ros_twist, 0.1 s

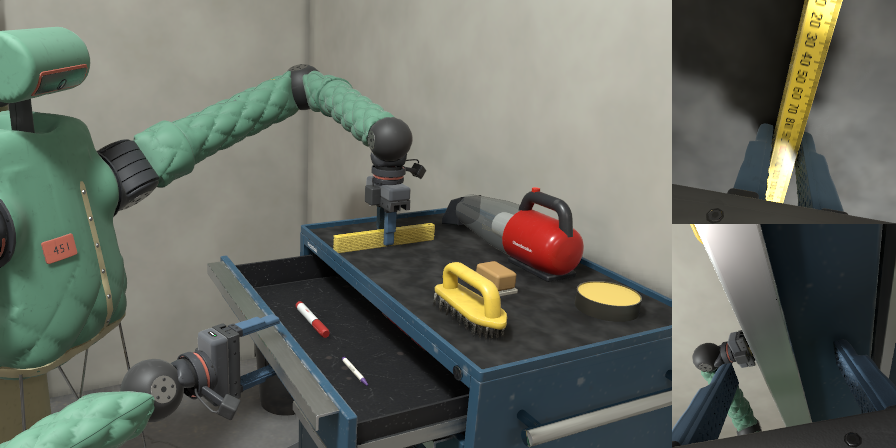R 591 -68 63, 47 88 0, 0 0 -100, 80. L 657 346 127, 0 0 -100, 70 -71 0, 19. Camera 1030 -963 606, -33 89 -32, 93 35 2

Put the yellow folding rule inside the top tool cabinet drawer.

right_twist: {linear: {x: 0.000, y: 0.000, z: 0.000}, angular: {x: 0.00, y: 0.00, z: 0.00}}
right_gripper: {position: 0.080}
left_twist: {linear: {x: 0.001, y: 0.002, z: 0.003}, angular: {x: 0.00, y: 0.00, z: 0.00}}
left_gripper: {position: 0.001}
